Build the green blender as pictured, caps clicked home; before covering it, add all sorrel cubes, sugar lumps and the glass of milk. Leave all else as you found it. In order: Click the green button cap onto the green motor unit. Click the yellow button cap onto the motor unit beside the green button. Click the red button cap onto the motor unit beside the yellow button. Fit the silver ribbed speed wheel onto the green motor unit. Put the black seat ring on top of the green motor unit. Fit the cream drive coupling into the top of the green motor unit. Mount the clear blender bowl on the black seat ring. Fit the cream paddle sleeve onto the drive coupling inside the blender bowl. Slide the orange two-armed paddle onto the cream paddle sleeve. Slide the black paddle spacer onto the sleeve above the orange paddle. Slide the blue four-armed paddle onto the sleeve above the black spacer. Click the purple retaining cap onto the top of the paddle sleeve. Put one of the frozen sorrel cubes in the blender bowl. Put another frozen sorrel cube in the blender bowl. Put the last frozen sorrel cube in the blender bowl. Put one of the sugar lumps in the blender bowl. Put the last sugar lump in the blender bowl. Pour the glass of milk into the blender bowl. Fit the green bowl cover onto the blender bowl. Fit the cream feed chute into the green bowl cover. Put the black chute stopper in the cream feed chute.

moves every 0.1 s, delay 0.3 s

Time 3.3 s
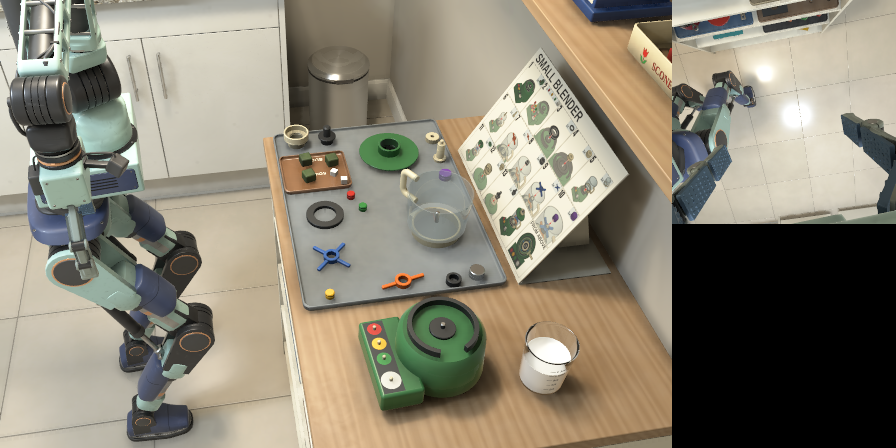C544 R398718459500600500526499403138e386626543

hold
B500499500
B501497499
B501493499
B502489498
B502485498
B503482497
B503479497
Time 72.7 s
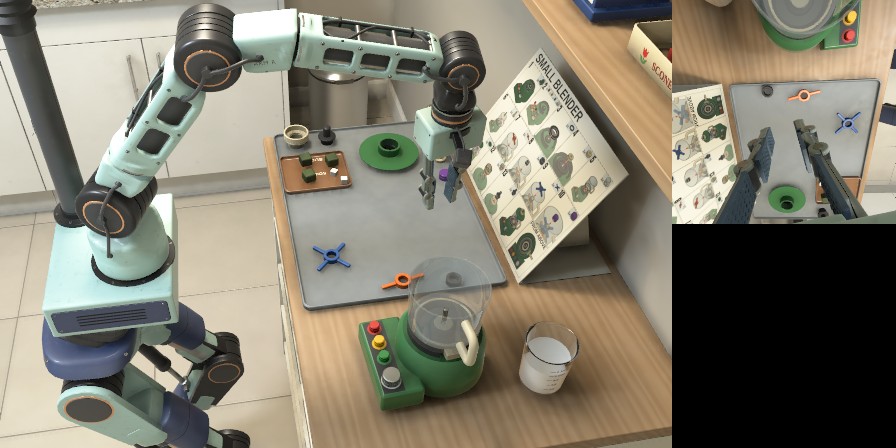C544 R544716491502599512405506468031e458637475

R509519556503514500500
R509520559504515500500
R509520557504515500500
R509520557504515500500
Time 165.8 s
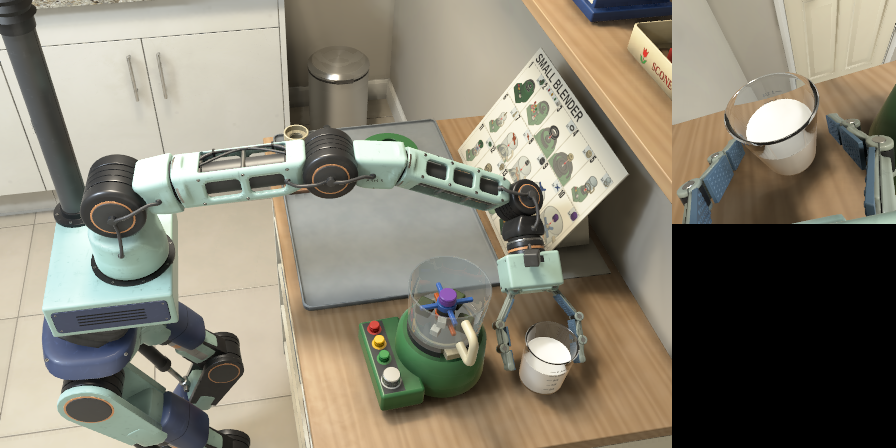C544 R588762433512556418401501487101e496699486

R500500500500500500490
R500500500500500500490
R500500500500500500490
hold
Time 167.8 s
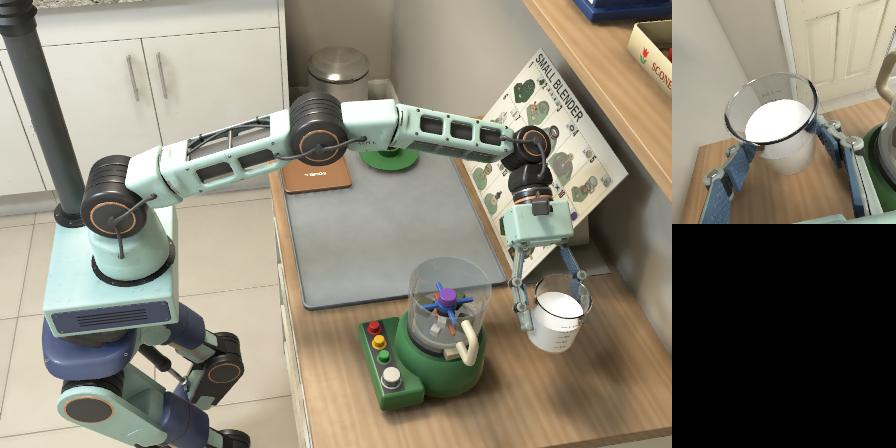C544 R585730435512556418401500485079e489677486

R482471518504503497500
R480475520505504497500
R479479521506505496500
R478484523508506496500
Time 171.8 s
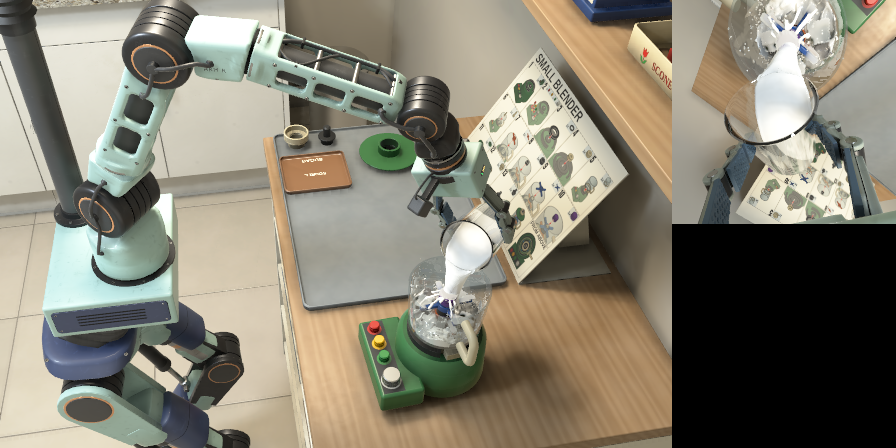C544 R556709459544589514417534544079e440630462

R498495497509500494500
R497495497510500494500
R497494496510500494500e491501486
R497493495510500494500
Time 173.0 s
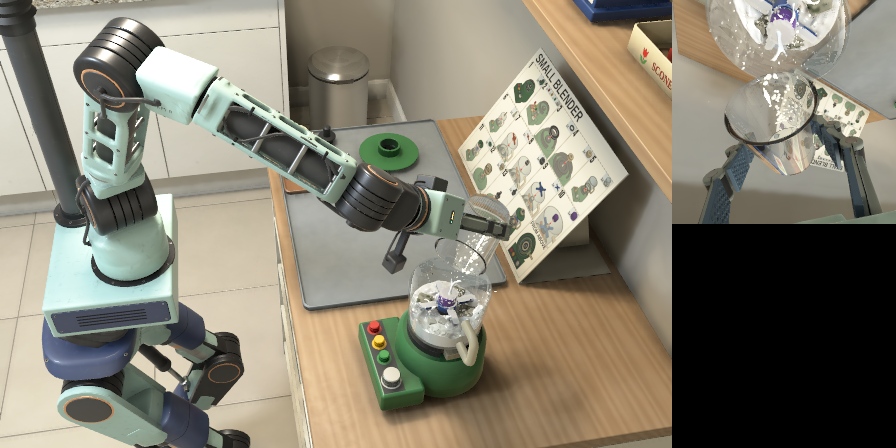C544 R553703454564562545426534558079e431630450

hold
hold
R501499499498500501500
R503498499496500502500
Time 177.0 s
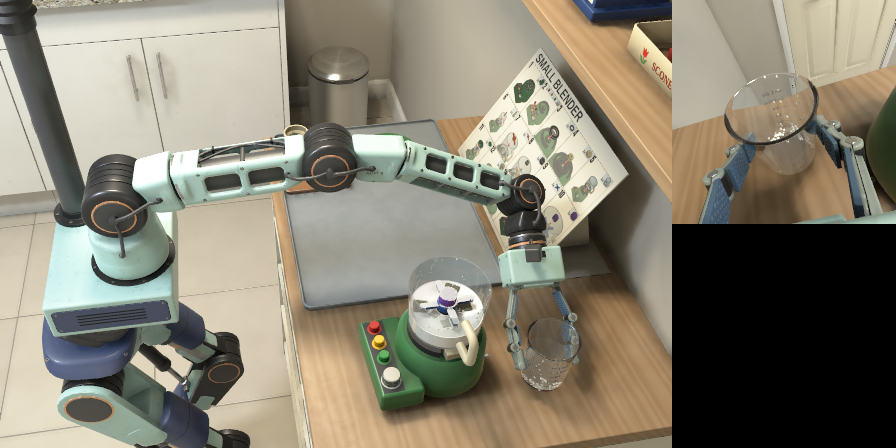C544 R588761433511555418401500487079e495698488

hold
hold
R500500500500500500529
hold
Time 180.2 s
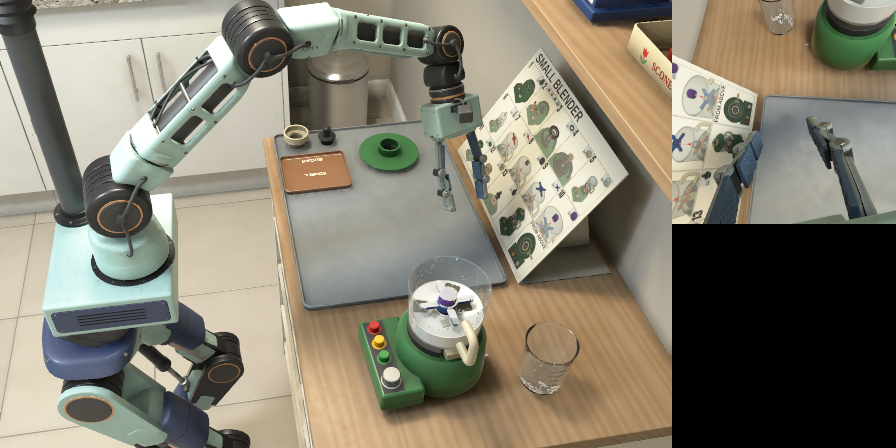C544 R557735513522589461414499449064e468649502

R478514557509492507500
R477514557509492507500e507512510
R478514558509492507500
R478513557509492507500
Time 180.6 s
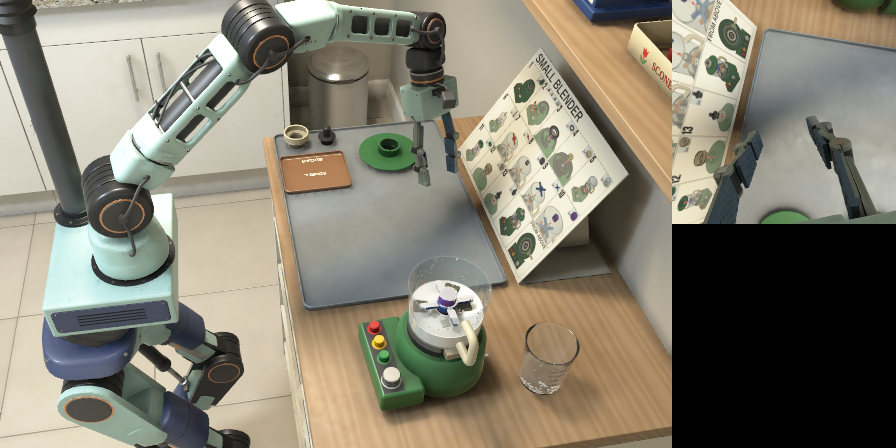C544 R548741539516595475421498439064e468652507

R478513556509492507500
R479513554509492507500
R481512549508493506500
R486510535505495504500
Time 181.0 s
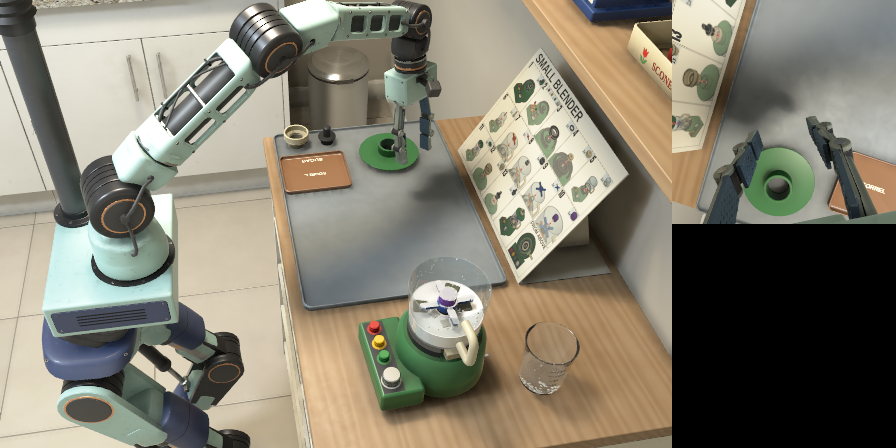C544 R538747564508599489429498430064e471659514

R492508521503498502500
R497507508502499501500
R500505502
hold
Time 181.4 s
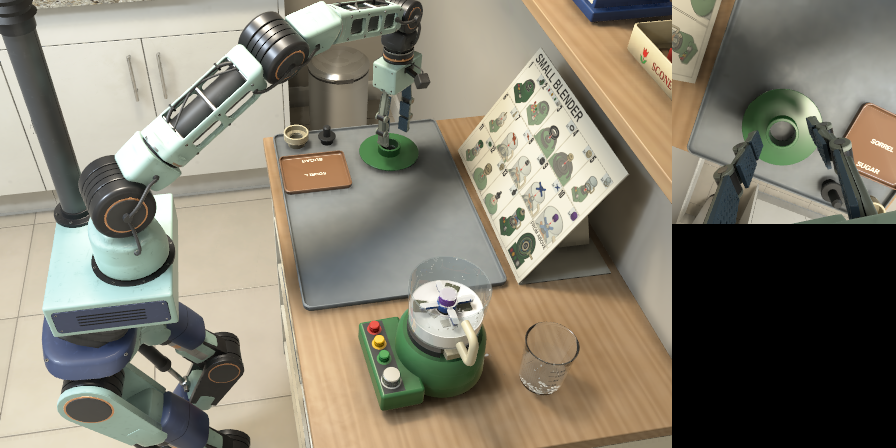C544 R531752583501600498436499423064e473666520

hold
hold
R499506499
R499512499500501500500
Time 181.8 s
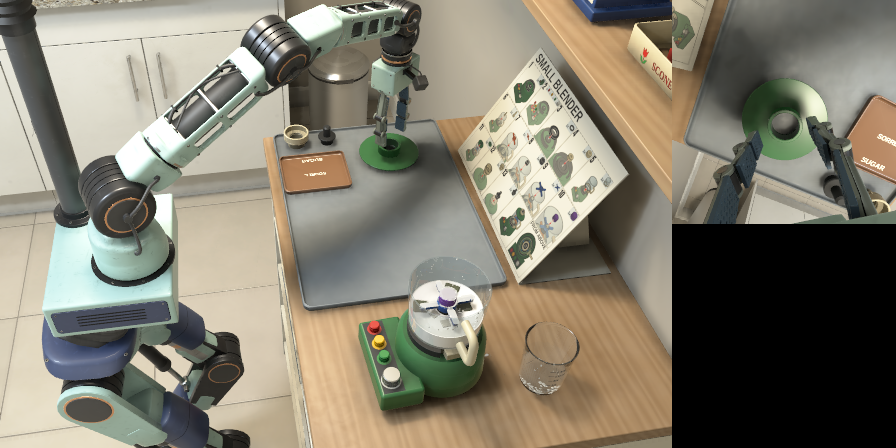C544 R530754584500600500436500423064e473667520

R500516499
R500516499
R499512500
R500508500
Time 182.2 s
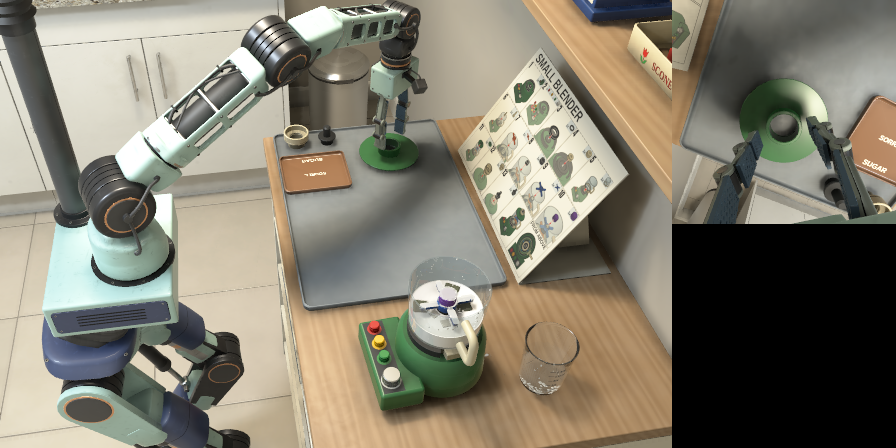C544 R530757584500600500436500423064e474667520

hold
R500501500
R500500500500500500460
R500500500500500500460
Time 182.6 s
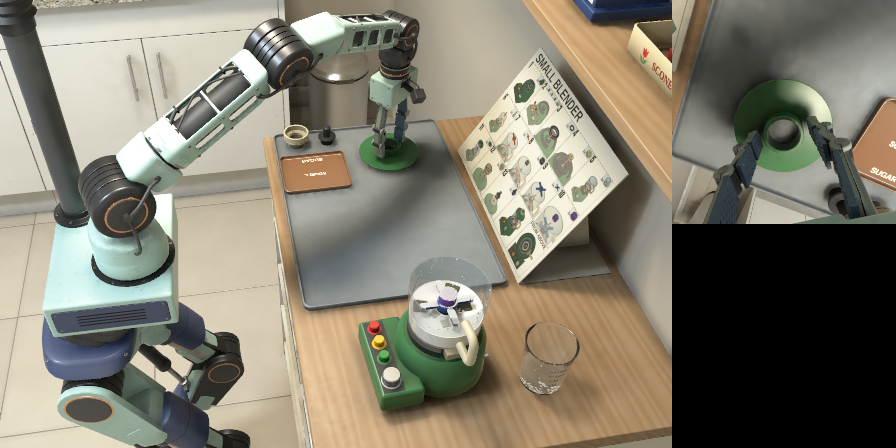C544 R530762583500600500436500423064e474669521

R500500500500500500460
R500500500500500500460
R500500500500500500490
R500500500500500500490
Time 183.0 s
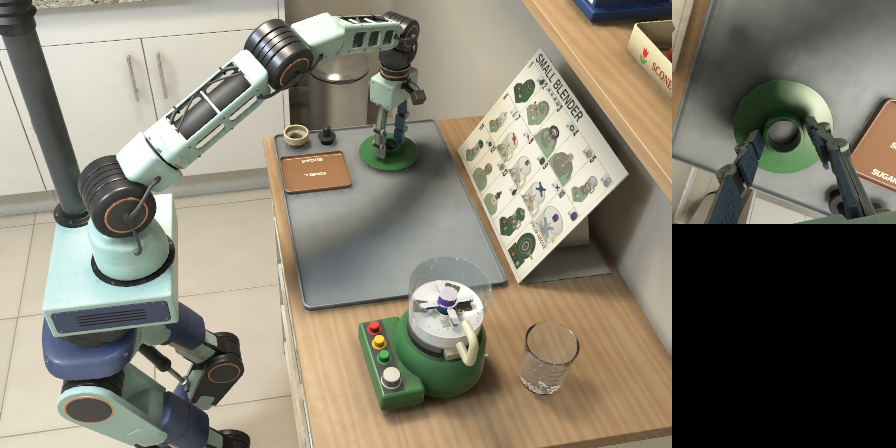C544 R530762583500600500436500423052e474669521

R500500500500500500490
hold
hold
hold
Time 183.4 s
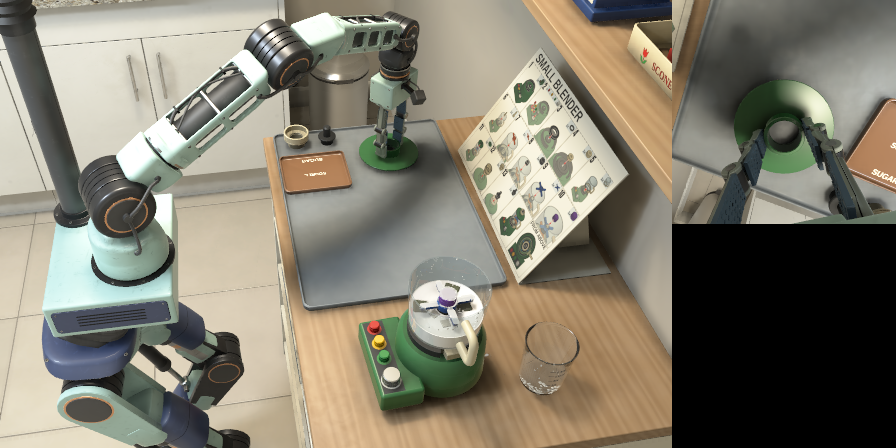C544 R530762583500600500436500423051e474668521

hold
R501491494
R502481486e500487485
R504472470
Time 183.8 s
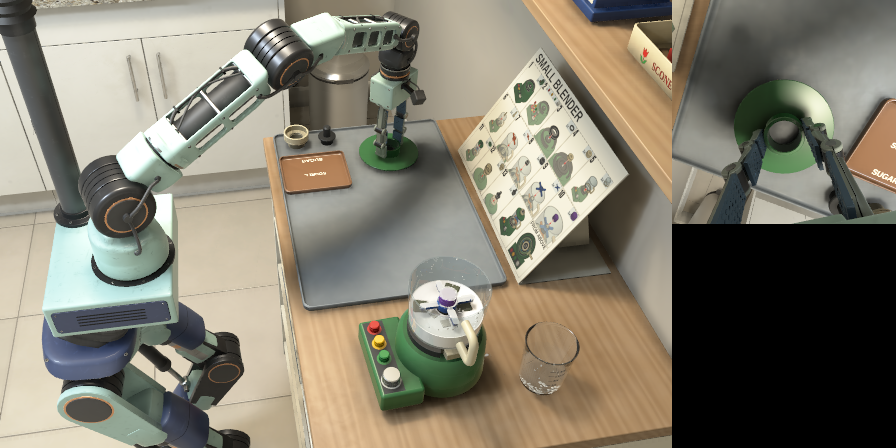C544 R530762583500600500436500423051e474668521

R506468457500500501500
R508464448
R508464446
R507465446
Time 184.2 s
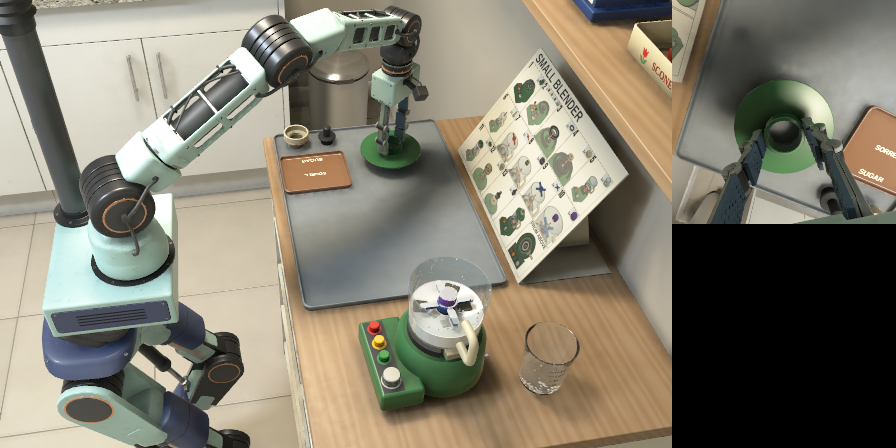C544 R531753574501600500436500423051e473659511

R507465446
R508466446
R508467446
R508469443500500500500e487485471
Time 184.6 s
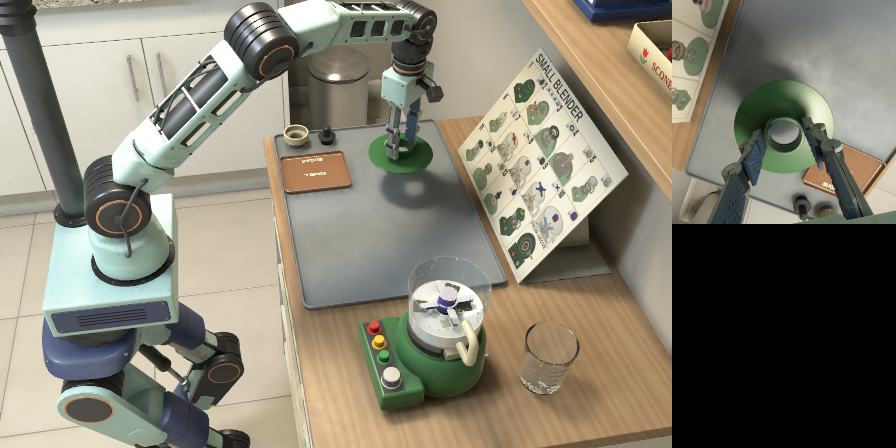C544 R535738551500600500436500423051e467647496

R508470442e488488471
R509473441
R508476442
R508478440
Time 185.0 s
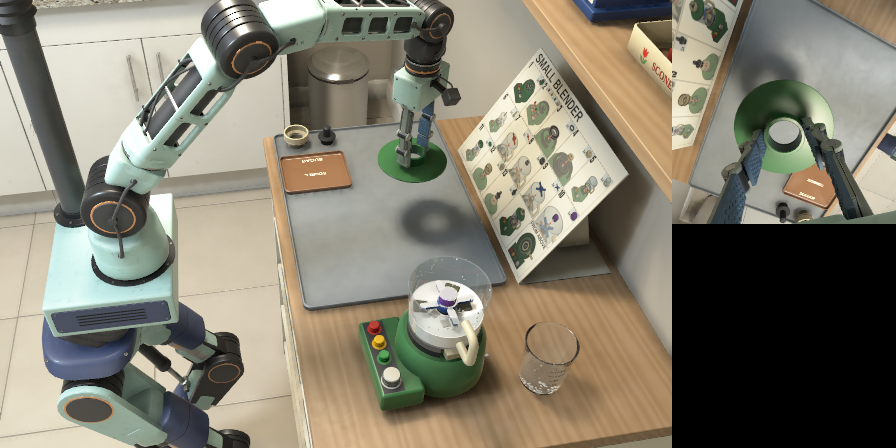C544 R538724526500600500436501423051e461640483

R509479438
R509483437
R509486437
R509489437
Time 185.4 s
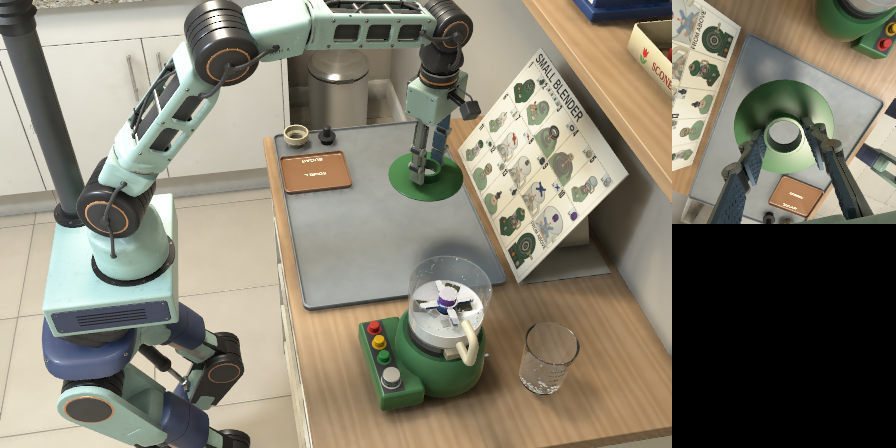C544 R541713500500600501436501423051e457637474

R509492436e506508477
R509494437e508510476
R509494436
R509494439
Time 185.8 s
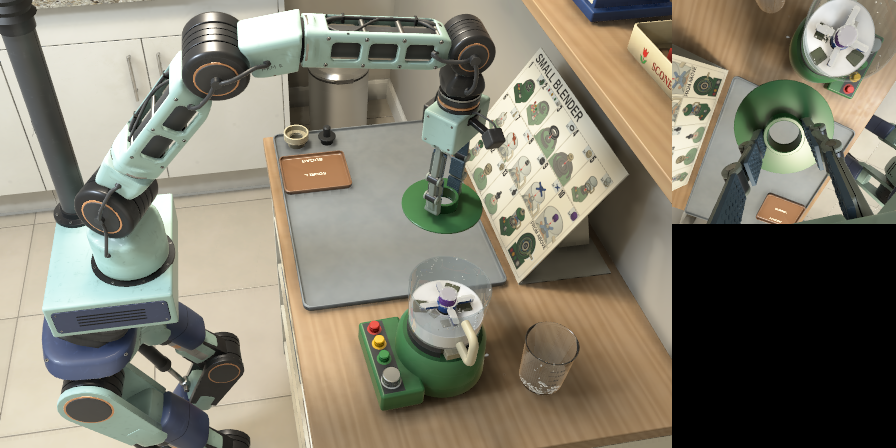C544 R545707472500600500436500423051e458639465

R508496444499499500500
R505503458
R503510474
R502510489
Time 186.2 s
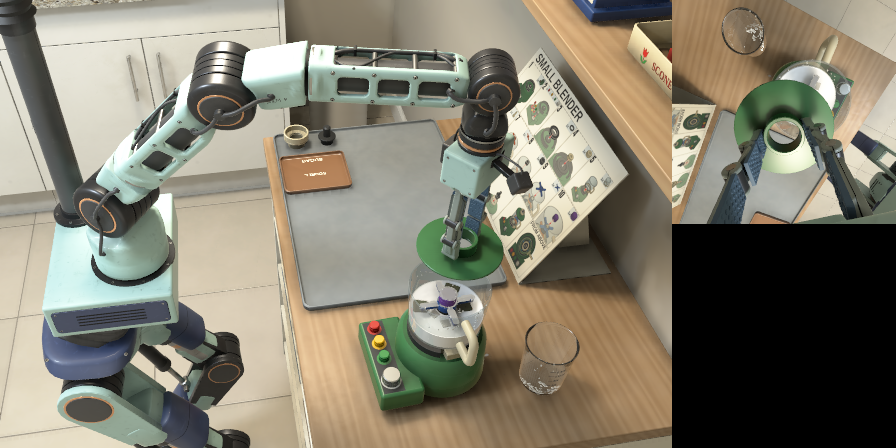C544 R549704445500600500436500423051e464646455

R501507497
hold
hold
R500500500
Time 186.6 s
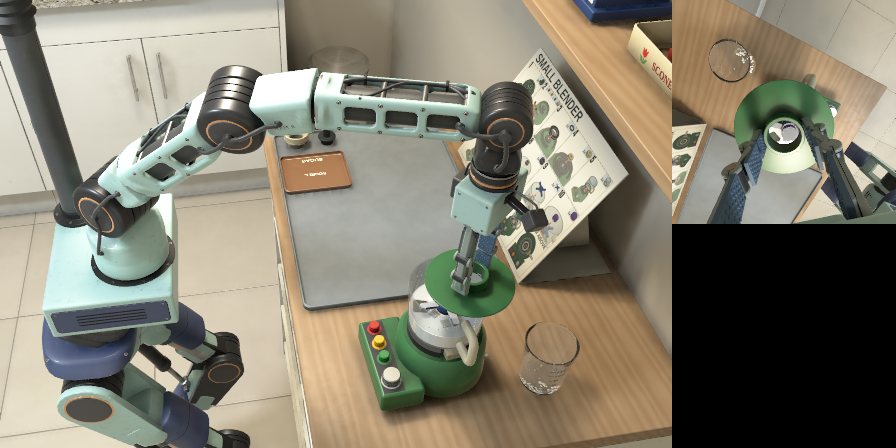C544 R550708435500600500436500423051e465648452

hold
R499500501
R493501506
R487502510501501499500
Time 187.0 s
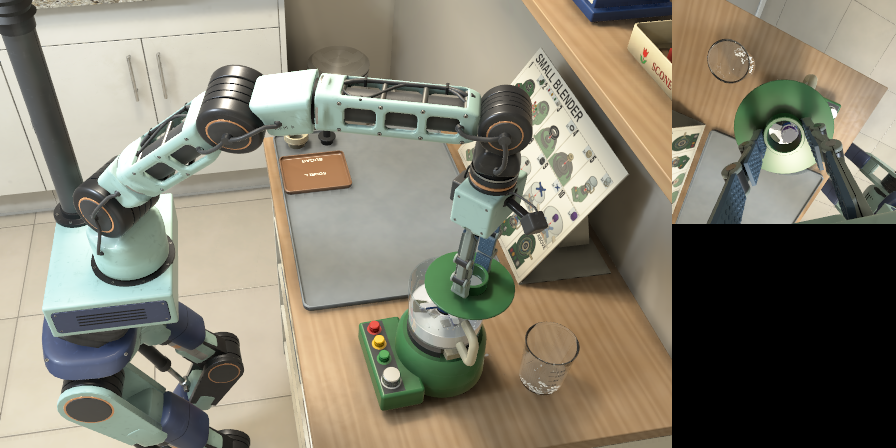C544 R550709435500600500436499423051e465648452

R485504511
R487506509
R493508506
R498508502
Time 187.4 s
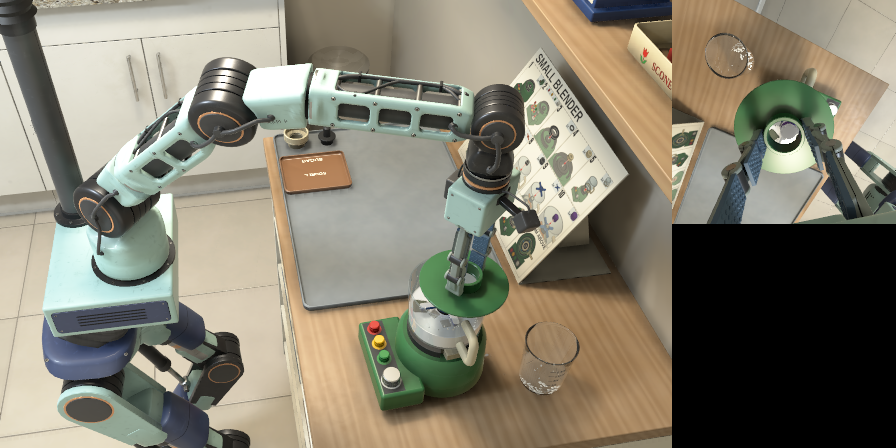C544 R546709438501600500436501423051e459643454

R500508500
R500508500
R500508500
R500510500
